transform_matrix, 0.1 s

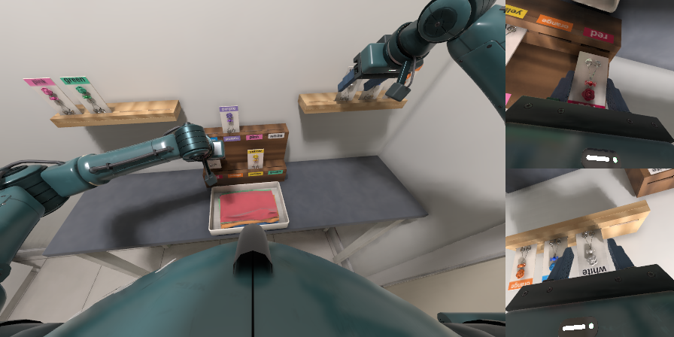R 569 -271 359, 65 7 -76, -9 100 1, 63. L 521 141 145, 61 5 -79, -10 99 -1, 55. Base. Head 0 48. Camera 108 0 542, 67 0 -74, 0 -100 0
right matrix: -0.755 -0.095 0.649 0.569 -0.068 0.995 0.066 -0.271 -0.652 0.005 -0.758 0.359; gripper: 0.063
left matrix: -0.789 -0.105 0.606 0.521 -0.091 0.994 0.053 0.141 -0.608 -0.014 -0.794 0.145; gripper: 0.055
base: 0.000 0.000 0.000
head: 0.000 0.836

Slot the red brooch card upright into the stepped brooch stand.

right matrix: -0.748 -0.101 0.655 0.582 -0.073 0.995 0.069 -0.270 -0.659 0.004 -0.752 0.353
left matrix: -0.789 -0.098 0.606 0.521 -0.086 0.995 0.049 0.141 -0.608 -0.014 -0.794 0.139; gripper: 0.052
head: -0.001 0.833
